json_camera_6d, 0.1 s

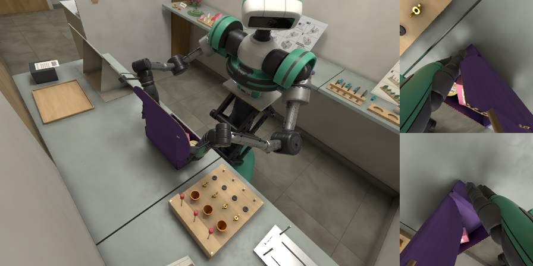R -184 -81 910, 58 78 -21, -35 47 81, 21, tips 56 104 74, 27 143 97, 5 135 117, -18 144 98, -40 123 85. L -56 34 827, -65 -35 68, -7 -85 -51, 21, tips 55 -104 74, 27 -139 103, 4 -141 113, -18 -145 97, -40 -123 85. Base. Camera 1574, 11 -68 -73
{"right": {"position": [-0.184, -0.081, 0.910], "rotation": [-0.730, 0.399, -0.555, -0.353, 0.474, 0.806], "gripper": 0.021, "thumb": [0.056, 0.104, 0.074], "index": [0.027, 0.143, 0.097], "middle": [0.005, 0.135, 0.117], "ring": [-0.018, 0.144, 0.098], "little": [-0.040, 0.123, 0.085]}, "left": {"position": [-0.056, 0.034, 0.827], "rotation": [-0.759, 0.383, -0.527, -0.074, -0.855, -0.514], "gripper": 0.021, "thumb": [0.055, -0.104, 0.074], "index": [0.027, -0.139, 0.103], "middle": [0.004, -0.141, 0.113], "ring": [-0.018, -0.145, 0.097], "little": [-0.040, -0.123, 0.085]}, "base": [0.000, 0.000, 0.000]}

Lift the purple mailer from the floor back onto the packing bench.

{"right": {"position": [-0.189, -0.118, 0.909], "rotation": [-0.727, 0.372, -0.577, -0.341, 0.533, 0.774], "gripper": 0.021, "thumb": [0.056, 0.104, 0.074], "index": [0.027, 0.143, 0.097], "middle": [0.005, 0.138, 0.116], "ring": [-0.018, 0.145, 0.098], "little": [-0.040, 0.122, 0.086]}, "left": {"position": [-0.028, 0.026, 0.803], "rotation": [-0.751, 0.360, -0.553, -0.012, -0.845, -0.534], "gripper": 0.021, "thumb": [0.055, -0.104, 0.074], "index": [0.027, -0.143, 0.097], "middle": [0.004, -0.140, 0.114], "ring": [-0.018, -0.145, 0.097], "little": [-0.040, -0.123, 0.085]}, "base": [0.000, 0.000, 0.000]}
